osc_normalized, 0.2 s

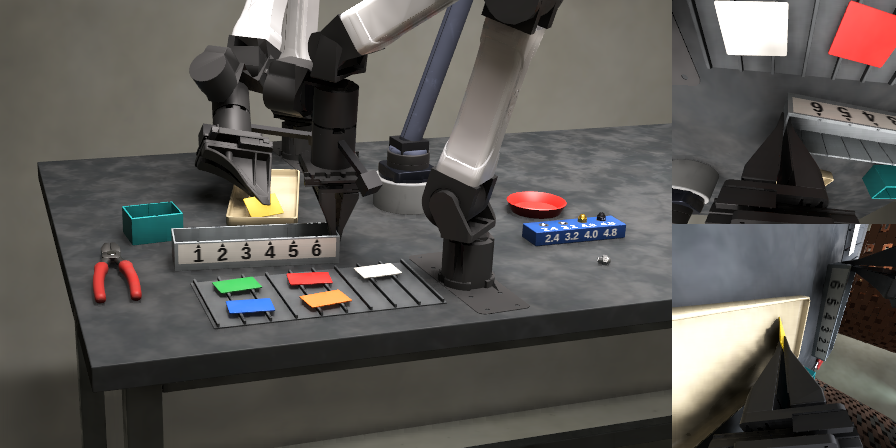R 216 -21 23, 19 78 -60, -10 62 78, 1. L 185 172 26, -1 -10 -99, 98 -18 1, 1. Camera 698 1415 513, -36 -87 -33, -93 37 3

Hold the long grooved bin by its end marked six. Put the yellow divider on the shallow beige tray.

[-0.001, -0.002, 0.000, 0.004, 0.003, -0.002, 0.59, 0.000, 0.000, 0.000, 0.000, 0.000, 0.000, 1.00]
